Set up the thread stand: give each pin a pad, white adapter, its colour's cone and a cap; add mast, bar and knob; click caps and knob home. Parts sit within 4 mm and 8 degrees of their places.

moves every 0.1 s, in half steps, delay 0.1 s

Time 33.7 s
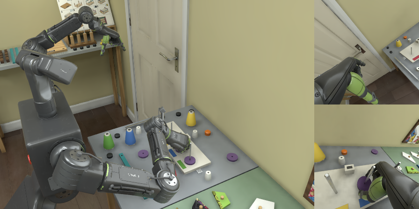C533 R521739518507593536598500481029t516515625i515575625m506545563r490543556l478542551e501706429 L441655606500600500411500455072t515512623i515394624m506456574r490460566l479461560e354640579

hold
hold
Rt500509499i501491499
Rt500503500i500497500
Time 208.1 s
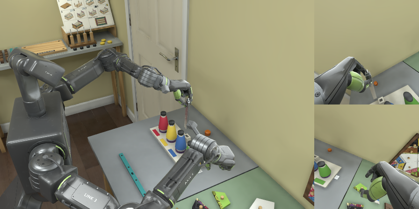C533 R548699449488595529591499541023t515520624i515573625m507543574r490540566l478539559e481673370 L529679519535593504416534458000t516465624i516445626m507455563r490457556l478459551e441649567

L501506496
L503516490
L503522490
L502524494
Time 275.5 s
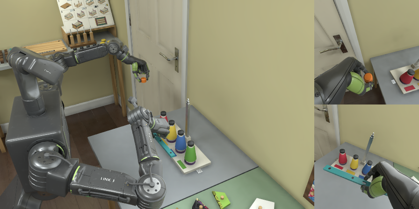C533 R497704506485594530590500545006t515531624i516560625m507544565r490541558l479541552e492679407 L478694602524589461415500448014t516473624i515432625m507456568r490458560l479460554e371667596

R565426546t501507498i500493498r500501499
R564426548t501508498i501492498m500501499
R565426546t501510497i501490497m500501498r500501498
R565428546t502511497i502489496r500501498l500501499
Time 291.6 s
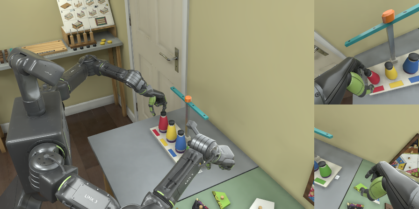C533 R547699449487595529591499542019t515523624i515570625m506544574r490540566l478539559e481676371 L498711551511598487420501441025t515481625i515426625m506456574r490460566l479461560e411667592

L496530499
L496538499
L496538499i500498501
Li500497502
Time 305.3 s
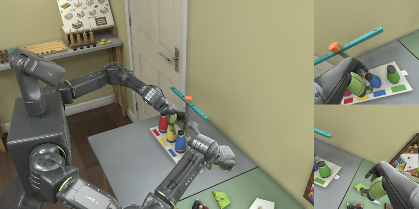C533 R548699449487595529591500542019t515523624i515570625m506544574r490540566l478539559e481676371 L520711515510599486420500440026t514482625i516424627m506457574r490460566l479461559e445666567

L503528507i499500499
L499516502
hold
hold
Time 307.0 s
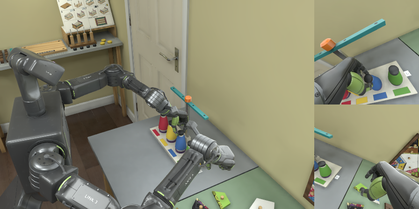C533 R548699449487595529591500542019t515523624i515570625m506544574r490540566l478539559e481676371 L522716517510599486420500440012t515474624i515436625m507456569r490460561l479460555e445669567

Lm500500497l500500498
Lm500500497r500499497l500499498
hold
Lm500499497l500499499
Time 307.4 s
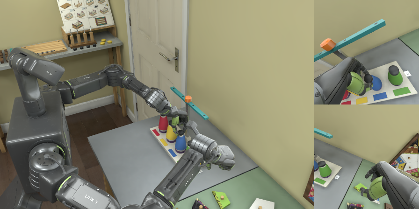C533 R547699449487595529591500542019t515523624i515570625m506544574r490540566l478539559e481676371 L522716517510599486420500440012t515474624i515436625m507456565r490459558l479460552e445669567

Lr499499499l500499499
Lt501489498i501508498
L498496503t500496499i500503499m500501501r500499500
Lt500501500i500499500r501501501l500501501
L496484502t500503500i500497500
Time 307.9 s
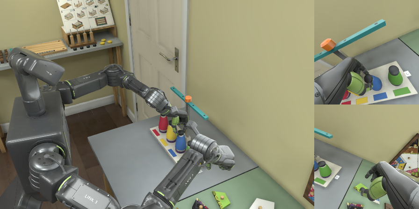C533 R547699449487595529591500542019t515523624i515570625m506544574r490540566l478539559e481676371 L522716517510599486420500440014t515475624i515436625m507456564r490458557l478458551e445669567

L498470496t500504500i500495500m500500501
L502466472t500508500i500491500m500500505r500501502l501501503
L506472443t500505500m500500506r499499505l501501504
L512482418i500495500m500500506r499499505l500501503e540484437
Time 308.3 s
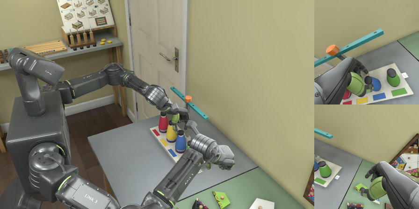C533 R547699449487595529591499542019t515523624i515570625m506544574r490540566l478539559e481676371 L523710513510598486420500440023t515481625i515428625m507457567r491460559l479460554e446666565

Re502502504 L516494408m499500505r500501503e543490425
L510508424r500501503l500500502e534504438
L507512449m500500502r500500502e521504456
L501524478m500500501r500500502e511516478
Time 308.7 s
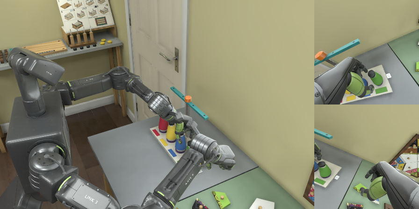C533 R548698448488595529591499542019t515523624i515570625m506544574r490540566l478539559e481676371 L526710496510599486420500440026t515482624i515425625m506457573r490460564l478461557e454664552

L498520496m500500501r500500502l500500502e505518493
L496528502e503516500
L496536502i500500501e503518500
L496534499i500499501l501500501
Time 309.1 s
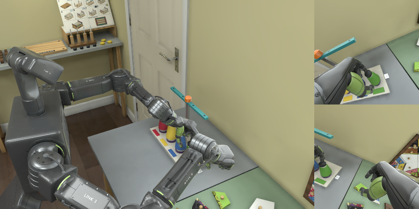C533 R547699449488595529591499542019t515523624i515570625m506544574r490540566l478539559e481675371 L527712494513598487420502440026t515482624i515425624m506457574r490460566l478461559e455666549

hold
Li500499502
hold
hold
L496542499i501498501
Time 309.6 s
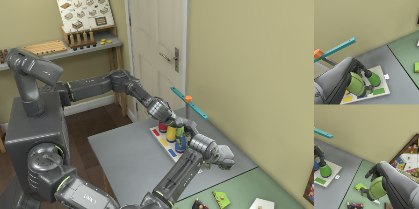C533 R547699449488595529591499542019t515523624i515570625m506544574r490540566l478539559e481676371 L527712494514598488420504440026t515482624i515426625m506457574r490460566l479461560e455666549

L494548501i501498501
L494550501
hold
hold
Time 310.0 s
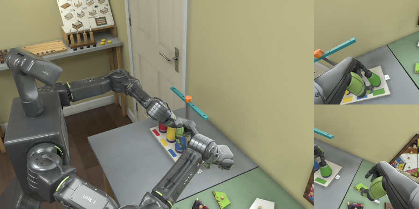C533 R547698449488595529591499542019t515523624i515570625m506544574r490540566l478539559e481676371 L527712494516598488420506440026t515482624i515426625m506457574r490460566l479461560e455667549

Li500497502
hold
Li501496502
hold
Li501495501
L496546499
L496524499
L497500500
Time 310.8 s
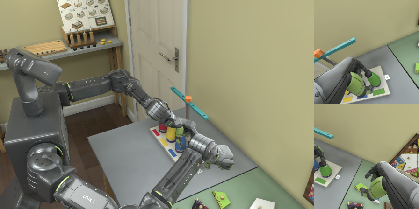C533 R547698449488595529591499542019t515523624i515570625m506544574r490540566l478539559e481676371 L526712494515598488420505440026t515482624i515425625m506457574r490460566l479461560e455667549

L507490507
L517486514i500497501
L519490521i499501500
L519502521i499503499
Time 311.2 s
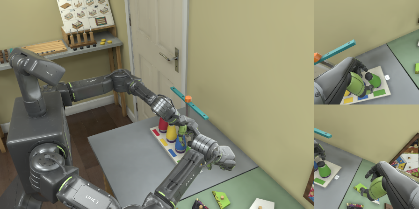C533 R548699449487595529591500542019t515523624i515570625m506544574r490540566l478539559e481676371 L529711496510599486420500440028t515482624i516421627m506457574r490460566l479461560e455666549

L511518515e501506498
L504526505i500502499
L499518502
hold
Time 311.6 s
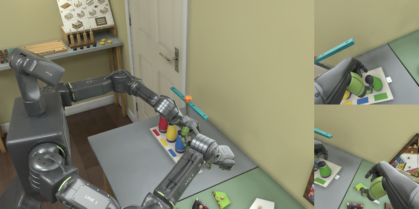C533 R547699449487595529591499542019t515523624i515570625m506544574r490540566l478539559e481676371 L532715498510599486420500440026t515482624i515424625m506457574r490460566l479461560e455667549

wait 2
L498498503
hold
L498498503
L498498503
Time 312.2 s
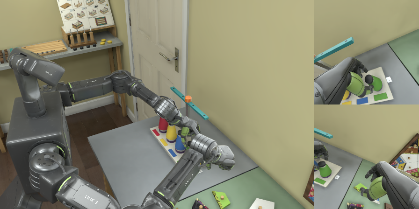C533 R547699449487595529591499542019t515523624i515570625m506544574r490540566l478539559e481676371 L532715498510599486420500440026t515482624i515425625m506457574r490460566l479461560e455668549

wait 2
L497502500t500488500i500511500
L497504500
L497504500t500488500i500512500
Lt500499499i500500499
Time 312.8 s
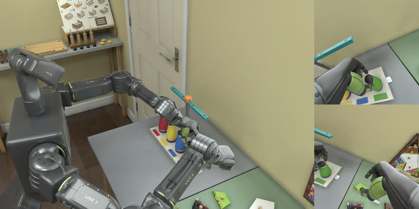C533 R547699449487595529591500542019t515523624i515570625m506544574r490540566l478539559e481676371 L532716498510598486420500440016t515476625i515432625m506457574r490460566l479461560e455668549

L499500504t501495498i501502499m500500498r500499498l500500498
Lt502489496i502508497m500500497r500500497
L499498504t502487496i502510497m500500497r500500497l500500497
L498494503t502485496i501510497m500500497r500500497
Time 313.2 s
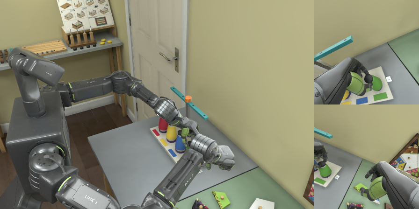C533 R547699449487595529591500542019t515523624i515570625m506544574r490540566l478539559e481676371 L532716498510599486420500441013t515475624i516436624m506457572r490460564l479461558e455668549

Lm500500497r500500497l501499498
Lm500500497r500500497l501499498
Lm500500497r500500497l500499498
Lm500500497r500500497l500500498
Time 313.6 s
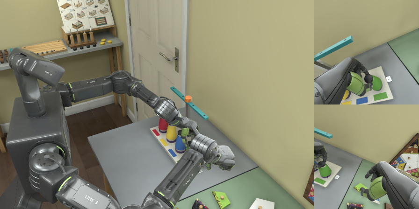C533 R548699449487595529591500542019t515523624i515570625m506544574r490540566l478539559e481676371 L531716498510599486420500441013t515474624i516437624m506457569r490460561l479460555e455668549

hold
Lm500500497r500499498l500500498
hold
hold
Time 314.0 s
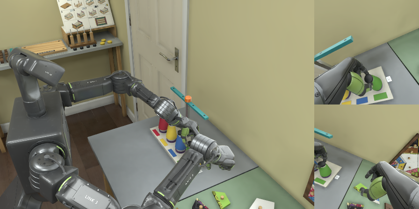C533 R547699449487595529591499542019t515523624i515570625m506544574r490540566l478539559e481676371 L531716498510599486420500441013t515474624i516437624m506456565r491459558l479460553e455668550

Lt501493499i501505499
Lt499500500i501500500m500500501r500501501l500500501
L500484503t500502500i500498500
L497472500t500504500i499496500
L482462494t500505500i499492501m500500503r500500502l500500502
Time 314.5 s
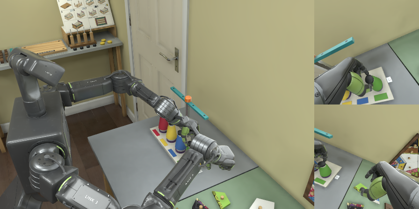C533 R548699449487595529591500542019t515523624i515570625m506544574r490540566l478539559e481676371 L532714498510599486420500440016t514477624i516435624m506457565r491460558l478460553e455668549

L466456486i499492501m500500506l501501504
L461440482i500494500m500500506r499499504
L467422484t501501500i500496500m500500506r500500504l500501504e498454496
L483406493r500500504l500500502
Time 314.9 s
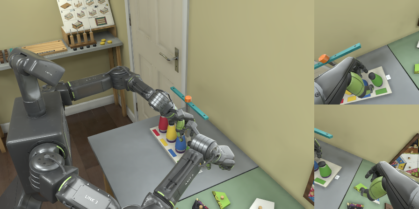C533 R547699449487595529591500542019t515523624i515570625m506544574r490540566l478539559e481676371 L526703495511598486420500440025t514481624i515427625m506457571r490460562l479460557e455663550

L497400500r500500502l500500502
L504396505m500500501r500500502
L505400511
L502422538
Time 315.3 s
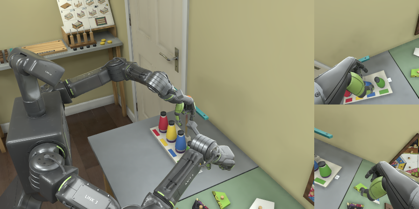C533 R548699449487595529591500542019t515523624i515570625m506544574r490540566l478539559e481676371 L526682495510599486420500440026t515482624i515425625m506457574r490460565l479461559e454652548

L497448569e477478535
L496474593e471492555
L495492600e470508560
L495500600e469514557
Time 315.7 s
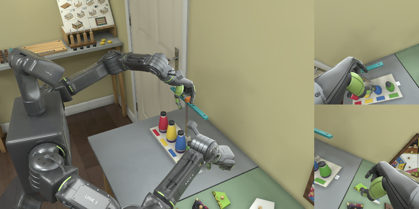C533 R547699449487595529591499542019t515523624i515570625m506544574r490540566l478539559e481676371 L526672511510599486420500440026t515482624i515425625m506457574r490460566l479461559e449647555

L497500591e470514550
L496504568e472510539
L495510545
L497506522
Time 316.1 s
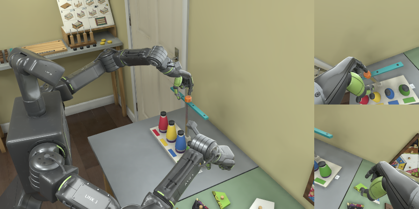C533 R547699449487595529591500542019t515523624i515570625m506544574r490540566l478539559e481676371 L525674528510599486420500440026t515482624i515425625m506457574r490460566l479461559e443649566

hold
hold
hold
hold
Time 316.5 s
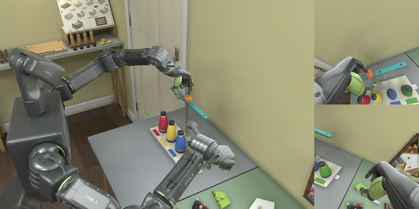C533 R548699449487595529591500542019t515523624i515570625m506544574r490540566l478539559e481676371 L526674529510599486420500440026t515482624i515425625m506457574r490460566l479461559e442650567

hold
hold
hold
L496498499
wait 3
L497508500498500499500
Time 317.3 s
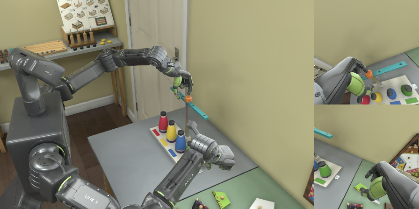C533 R547699449487595529591500542019t515523624i515570625m506544574r490540566l478539559e481676371 L525674529510599487420500440026t515482624i515425625m506457574r490460566l479461559e442650567

L494518501
L494522501
L496524499
L496532499
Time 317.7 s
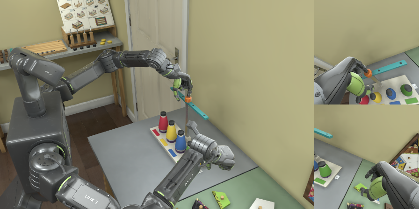C533 R547699449487595529591499542019t515523624i515570625m506544574r490540566l478539559e481676371 L525677529511598486420501440026t515482624i515425625m506457574r490460566l479461559e441652568

L497540500
L499540502
Li499499501
Li499498502
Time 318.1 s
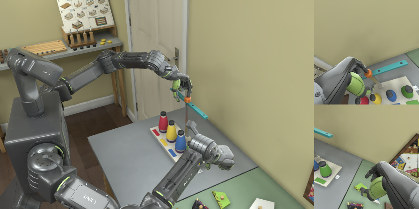C533 R547698449488595529591499542019t515523624i515570625m506544574r490540566l478539559e481676371 L525677529515598487420504440025t515482624i516426624m506457574r490460566l479461559e441653569

hold
L497538500
L497538500
hold
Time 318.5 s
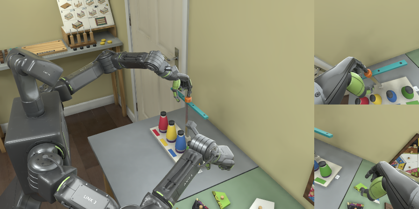C533 R547699448488595529591499542019t515523624i515570625m506544574r490540566l478539559e481676371 L525677529515598487420505440026t515482624i515425625m506457574r490460566l479461559e441653569

hold
L499526502
L499514502
L499504502
L499498502
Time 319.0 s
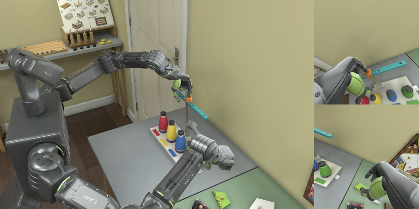C533 R547699449487595529591499542019t515523624i515570625m506544574r490540566l478539559e481676371 L525677529513598487420503440026t515482624i515424626m506457574r490460566l479461559e441652569

L504494508
L512490514
L520496517
L522508518i500501499
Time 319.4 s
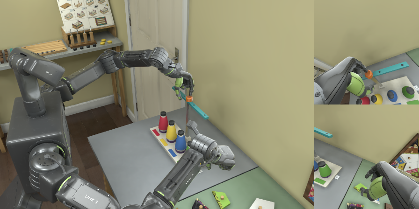C533 R548699449487595529591500542019t515523624i515570625m506544574r490540566l478539559e481676371 L528676531511598486420500440026t515482624i515424626m506457574r490460566l479461559e442652567

L512520514
L504526505
L497518500
hold
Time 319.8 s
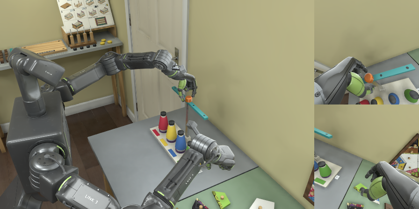C533 R548699449487595529591499542019t515523624i515570625m506544574r490540566l478539559e481676371 L531681533510598486420500440026t515482624i515425625m506457574r490460566l479461559e443654567

hold
hold
hold
L498502503t500490500i500510500e500496500
L498504503t500489500i500512500
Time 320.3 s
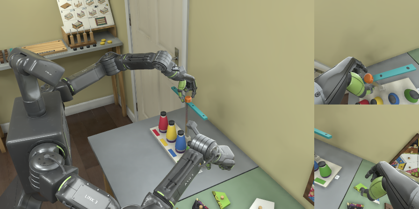C533 R547699449487595529591499542019t515523624i515570625m506544574r490540566l478539559e481676371 L530681533510598486420500440026t515482624i515425625m506457574r490460566l479461559e443655567

L497502500t500489500i501512500
Lt500499500i501502500
L497500500t500495498i501506498m500500499r500500499l500500499
Lt501489497i502511496m500500497r500500497l500500497
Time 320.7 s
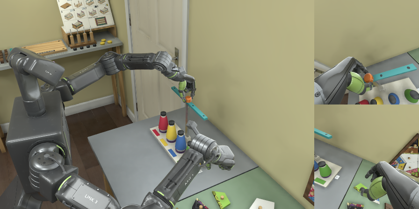C533 R547699449487595529591499542019t515523624i515570625m506544574r490540566l478539559e481676371 L530681533511598486420500440014t515474625i515433626m506457574r490460566l479461559e442654568

L497494500t501487496i502513496l501500497
L497488500t501486496i502513496m500500497r500500497
L497488500m500500497r500500497l501499498
Lt501486497m500500497l500500498
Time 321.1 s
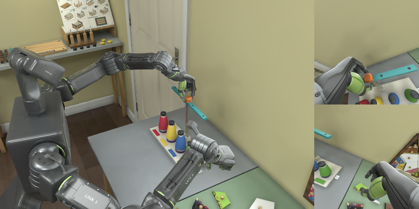C533 R548699449487595529591500542019t515523624i515570625m506544574r490540566l478539559e481676371 L530681533510598486420500440013t515473624i516434625m506457571r491460563l479461557e443654567

Lm500500497r500500497l500500498
Lm500500497l500500498
Lm500500497r499499497l500499498
hold
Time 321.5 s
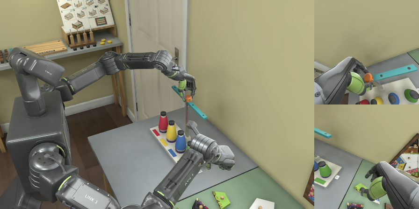C533 R547699449487595529591500542019t515523624i515570625m506544574r490540566l478539559e481676371 L530681533510598486420500440013t515473624i516434625m506457567r491460559l479460554e443654567

Lm500499498l500499498
hold
Lm500499498r500499499
L496500502
L496504502
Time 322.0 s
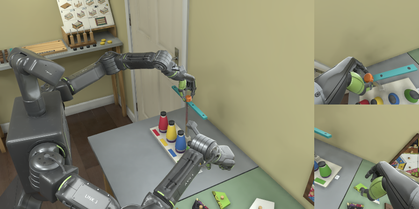C533 R547699449487595529591500542019t515523624i515570625m506544574r490540566l478539559e481676371 L530681533510598486420500440013t515473624i516434625m506455563r490459557l478459551e443654567

L497504500t502486497r500498499l500499499
L497502500
L497500500
hold
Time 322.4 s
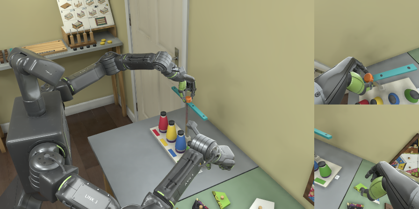C533 R547699449487595529591499542019t515523624i515570625m506544574r490540566l478539559e481676371 L530682533511598486420500440013t516473624i516434625m506455563r490457556l478458551e442654568

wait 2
Lt501490498i501510498
Lt500497499i500503499
Lt500501500i500499500
Lt500503500i500497500
Lt500505500i500495500
Lt500508500i500492500m500501505r500502504l500502504
Lt500506500i500495500m500502507l500501503
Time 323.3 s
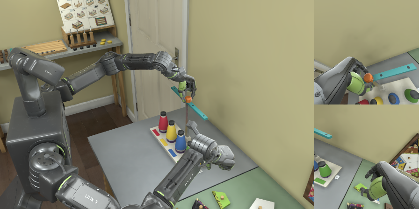C533 R547699449487595529591500542019t515523624i515570625m506544574r490540566l478539559e481676371 L530682533510598486420500440018t516476624i516430625m506455563r490457556l478458550e443654568

Lt499503500m500502507r500502507l501502505
Li499500500m500500506r500500504l501501502
Lm500499504r500500504l500500502
L497496500m500499503l500500502
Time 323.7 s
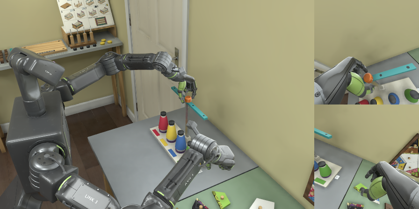C533 R547699449487595529591500542019t515523624i515570625m506544574r490540566l478539559e481676371 L530682533510598486420500440026t515482624i515425625m506457572r490459563l479460556e443654568

L497488500r500500502
L497476500r500500502l500500502
L495462504l500500502
L485456507r500501501
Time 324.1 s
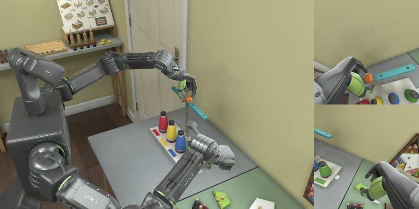C533 R547699449487595529591500542019t515523624i515570625m506544574r490540566l478539559e481676371 L530680533510598486420500440026t515482624i515425625m507457574r490459565l478460558e443653567

L454470516
L422486530l501501501
L405504541e434508566
L402518541e428512564
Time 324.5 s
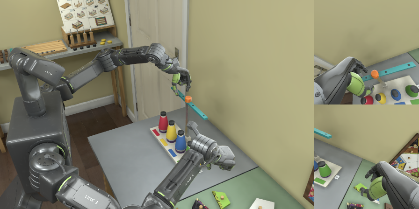C533 R548699449487595529591500542019t515523624i515570625m506544574r490540566l478539559e481676371 L522673536511598486420500440026t515482624i515425625m507457574r490460566l478461559e437652573

L403524539
L403524539
L402524538
L405524538
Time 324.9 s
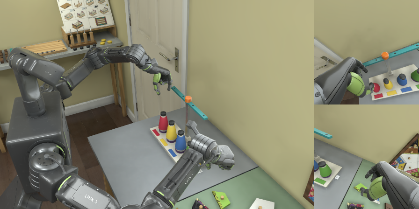C533 R547699449487595529591500542019t515523624i515570625m506544574r490540566l478539559e481676371 L502678545511598486420501440026t515482624i515425625m507457574r490460566l479461560e420655586

L411526535
L422526530
L443524521
L465522512
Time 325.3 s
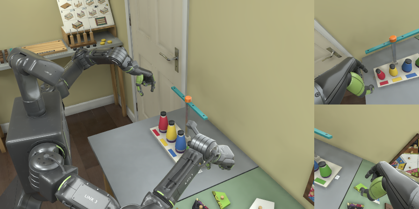C533 R547699449487595529591499542019t515523624i515570625m506544574r490540566l478539559e481676371 L483683553511598486420501440026t515482624i515425625m507457574r490460566l479461560e402660594

L482512504
L494504501
hold
hold
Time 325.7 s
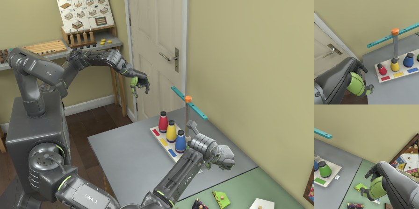C533 R547699449487595528591500542019t515523624i515570625m506544574r490540566l478539559e481676371 L478687555511598486420500440026t515482624i515425625m507457574r490460566l479461560e397662595

hold
hold
hold
hold
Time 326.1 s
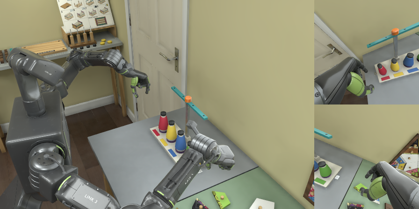C533 R547699449487595529591500542019t515523624i515570625m506544574r490540566l478539559e481676371 L478687555511598486420500440026t515482624i515425625m507457574r490460566l479461560e397662595

hold
hold
hold
hold
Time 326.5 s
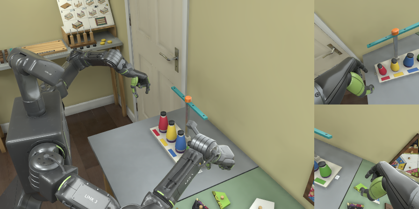C533 R547699449487595529591500542019t515523624i515570625m506544574r490540566l478539559e481676371 L478687555511598486420500440026t515482624i515425625m507457574r490460566l479461560e397662595

done
